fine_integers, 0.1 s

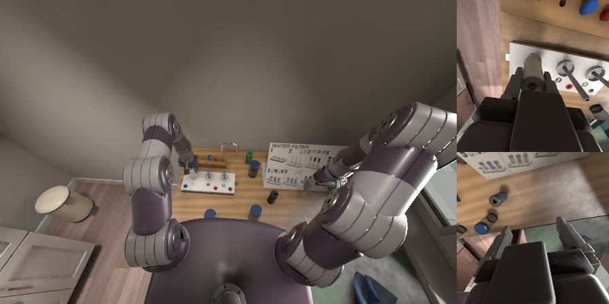R 325 -365 285, 0 0 -100, 0 -100 0, 94. L 469 249 121, 0 0 -100, 0 -100 0, 43. Base. Camera 16 5 938, 59 4 -81, 7 -100 0
32493,-36541,28543,31375,10,67,9400,46871,24892,12110,-31400,28,-26,4280,0,0,0

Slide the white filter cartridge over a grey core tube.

32485,-36559,28556,31379,8,71,9400,46867,24851,12129,-31414,30,-36,3289,-5,0,0
